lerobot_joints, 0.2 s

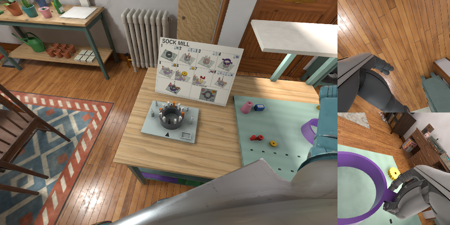R joints 3 37 49 70 -11 -113 108, 126 -700 872, 0 0 -100, -98 -18 0, 6, tips 16 34 124, 24 70 125, 5 39 109. L joints -44 15 -2 65 2 -54 1, -259 381 640, -95 20 -25, -27 -9 96, 96, tips 15 12 123, 21 -106 124, 4 -106 125. Torso joints 380. Base. Head -21 54. Camera 113 -26 1426, 55 -21 -81, -36 -93 0
{"right_j1.pos": 3.1, "right_j2.pos": 37.2, "right_j3.pos": 49.1, "right_j4.pos": 70.1, "right_j5.pos": -11.0, "right_j6.pos": -113.3, "right_j7.pos": 108.2, "right_grip.pos": 6, "right_thumb_x.pos": 15.5, "right_thumb_y.pos": 33.8, "right_thumb_z.pos": 123.7, "right_index_x.pos": 24.1, "right_index_y.pos": 69.8, "right_index_z.pos": 125.0, "right_middle_x.pos": 4.8, "right_middle_y.pos": 39.2, "right_middle_z.pos": 108.9, "left_j1.pos": -44.0, "left_j2.pos": 15.1, "left_j3.pos": -2.3, "left_j4.pos": 64.6, "left_j5.pos": 2.3, "left_j6.pos": -54.0, "left_j7.pos": 0.7, "left_grip.pos": 100, "left_thumb_x.pos": 15.2, "left_thumb_y.pos": 12.0, "left_thumb_z.pos": 123.1, "left_index_x.pos": 21.2, "left_index_y.pos": -105.7, "left_index_z.pos": 124.2, "left_middle_x.pos": 4.1, "left_middle_y.pos": -106.2, "left_middle_z.pos": 125.3, "t1.pos": 379.8, "forward.pos": 0.0, "left.pos": 0.0, "turn_left.pos": 0.0, "pan.pos": -20.9, "tilt.pos": 54.0}

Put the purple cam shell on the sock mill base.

{"right_j1.pos": 6.0, "right_j2.pos": 36.8, "right_j3.pos": 48.7, "right_j4.pos": 72.1, "right_j5.pos": -14.3, "right_j6.pos": -115.3, "right_j7.pos": 105.0, "right_grip.pos": 0, "right_thumb_x.pos": 20.0, "right_thumb_y.pos": 54.8, "right_thumb_z.pos": 115.0, "right_index_x.pos": 21.4, "right_index_y.pos": 51.6, "right_index_z.pos": 119.6, "right_middle_x.pos": 4.8, "right_middle_y.pos": 43.2, "right_middle_z.pos": 112.9, "left_j1.pos": -43.8, "left_j2.pos": 15.1, "left_j3.pos": -2.3, "left_j4.pos": 64.3, "left_j5.pos": 2.3, "left_j6.pos": -54.0, "left_j7.pos": 0.7, "left_grip.pos": 100, "left_thumb_x.pos": 15.2, "left_thumb_y.pos": 12.0, "left_thumb_z.pos": 123.1, "left_index_x.pos": 21.2, "left_index_y.pos": -105.7, "left_index_z.pos": 124.2, "left_middle_x.pos": 4.1, "left_middle_y.pos": -106.2, "left_middle_z.pos": 125.3, "t1.pos": 380.4, "forward.pos": 0.0, "left.pos": 0.0, "turn_left.pos": 0.0, "pan.pos": -20.8, "tilt.pos": 54.0}
